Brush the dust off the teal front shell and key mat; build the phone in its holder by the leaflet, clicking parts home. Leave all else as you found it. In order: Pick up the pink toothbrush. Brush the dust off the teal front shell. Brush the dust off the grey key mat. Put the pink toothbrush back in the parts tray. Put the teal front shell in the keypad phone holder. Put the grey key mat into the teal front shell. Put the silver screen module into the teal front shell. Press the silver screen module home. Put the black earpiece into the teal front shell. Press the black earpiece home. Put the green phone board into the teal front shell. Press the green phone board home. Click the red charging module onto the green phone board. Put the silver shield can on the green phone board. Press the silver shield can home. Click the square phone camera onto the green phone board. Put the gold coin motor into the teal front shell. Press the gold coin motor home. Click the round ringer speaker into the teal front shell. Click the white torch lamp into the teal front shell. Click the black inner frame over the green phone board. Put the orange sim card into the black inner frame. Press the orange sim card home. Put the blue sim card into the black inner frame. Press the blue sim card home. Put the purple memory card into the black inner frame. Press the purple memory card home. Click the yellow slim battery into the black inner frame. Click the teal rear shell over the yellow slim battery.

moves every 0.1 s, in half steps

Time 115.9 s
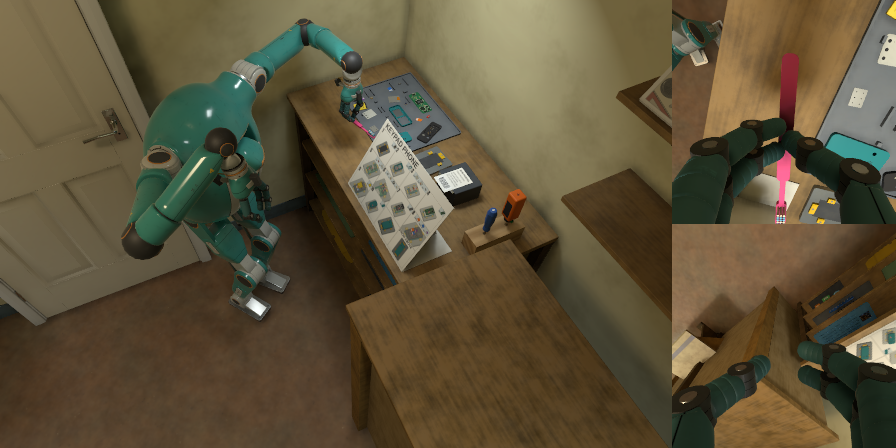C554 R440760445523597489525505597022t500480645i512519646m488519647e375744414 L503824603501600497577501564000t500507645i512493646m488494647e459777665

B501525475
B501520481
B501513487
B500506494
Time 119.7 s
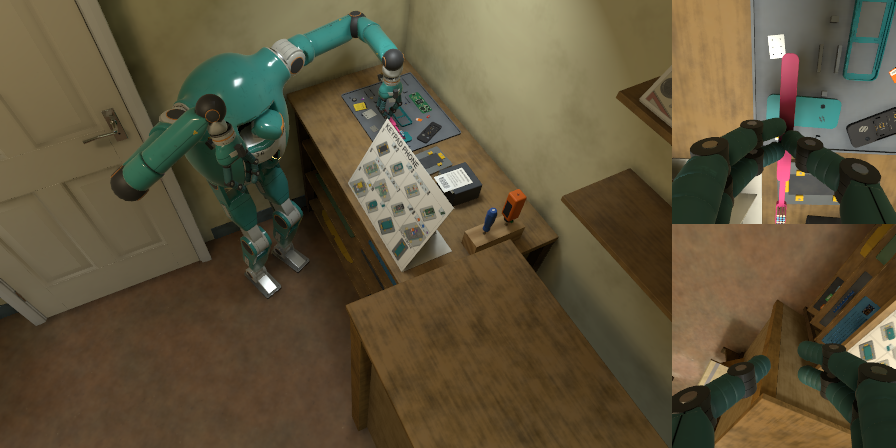C554 R428760469519597484550505586022t500480645i512519646m488519647e357744458 L538826609500600497591502541000t500507645i512493646m488494647e507779677

L578538564
L583542568
L585542573502500498500
L582540578
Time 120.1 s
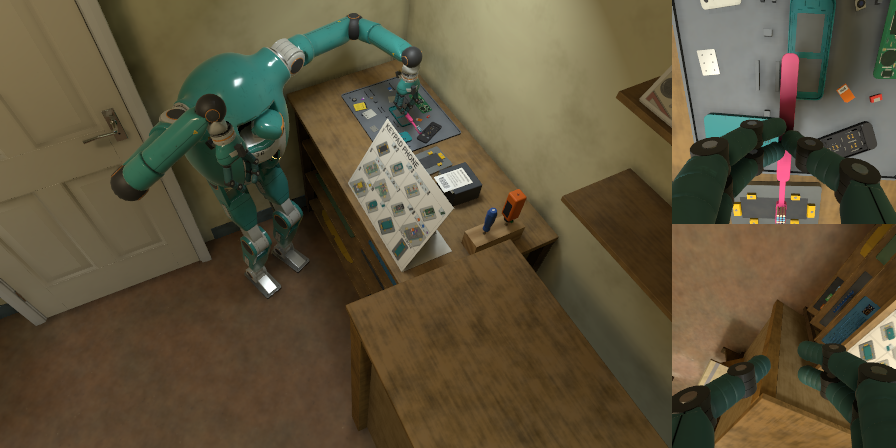C554 R428760469519597484550505586022t500480645i512519646m488519647e357744458 L556835624499600497591502541000t500507645i512493646m488494647e504782680

L577534584
L563526594e493512505
L552518602
L537510610
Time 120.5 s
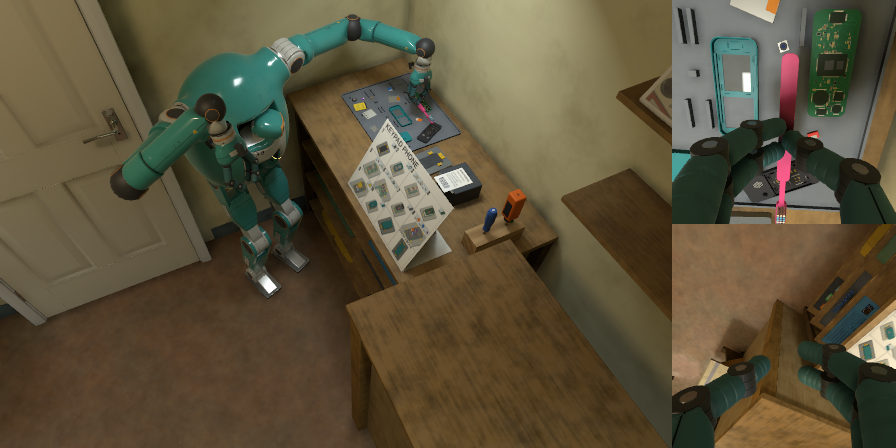C554 R428760469519597484550505586022t500480645i512519646m488519647e357744459 L569840645499600497591502541000t500507645i512493646m488494647e503784681

L524502615502500498500
L519496618
L516496615502498498500
L514502601e491504507
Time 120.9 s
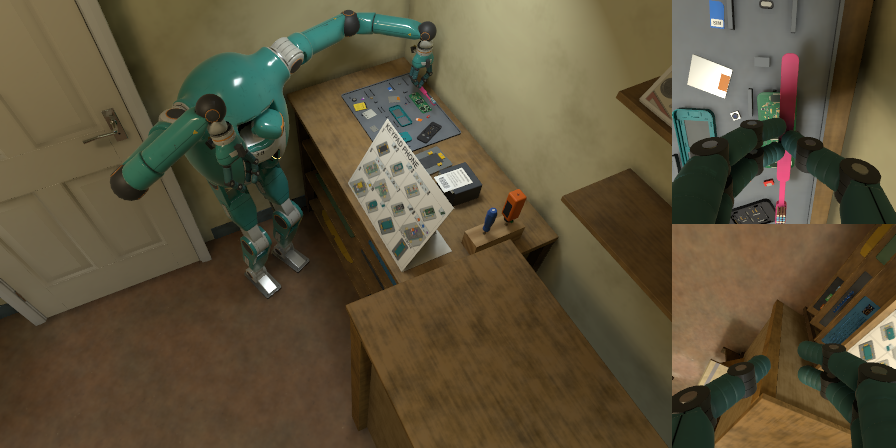C554 R428760469519597484550505586022t500480645i512519646m488519647e357744459 L573840670500600497591501542000t500507645i512493646m488494647e499782684

L510508582
L506518555
L504520531
L502514512
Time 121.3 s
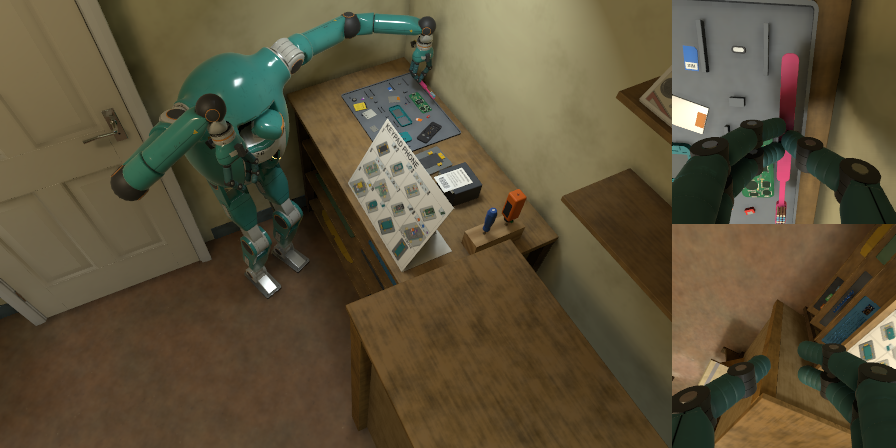C554 R428760469519597484550505586022t500480645i512519646m488519647e357744458 L575844681500600497591501542000t500507645i512493646m488494647e499784684

L502504502
hold
hold
L500506500
